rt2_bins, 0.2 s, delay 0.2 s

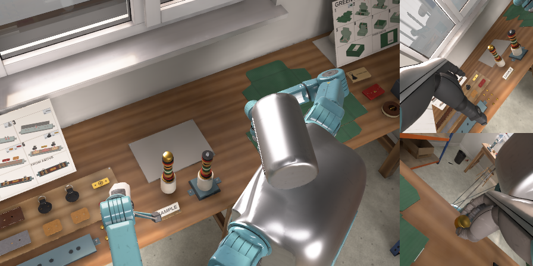R 198 -297 67, 1 0 -100, -88 48 -1, 25, tips 15 28 124, 25 68 125, 5 67 124. L 381 272 408, 0 0 -100, -71 70 0, 71, tips 15 12 123, 15 -104 124, 6 -44 74. Base. Camera -52 675 1558, 29 -51 -81, -84 -54 4

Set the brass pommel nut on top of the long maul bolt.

0 128 128 142 128 128 128 229 128 128 128 128 128 128 128 128 128 128 128 142 128 128 128 66 128 128 128 128 128 128 128 128 128 128 128 128
